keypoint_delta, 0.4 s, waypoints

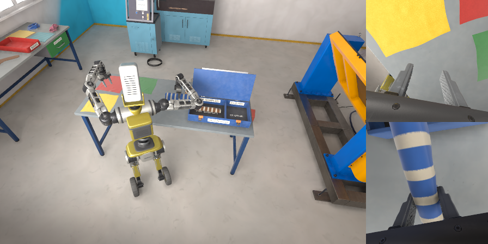R -7 1242 1498, -1 100 0, -6 0 -100, 37. L -672 1164 1552, 18 98 -3, 68 -10 73, 50. Base. Camera 1386, 2 73 68, 100 -2 0

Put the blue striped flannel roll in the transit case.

R641500442504499495499499505 L500500500
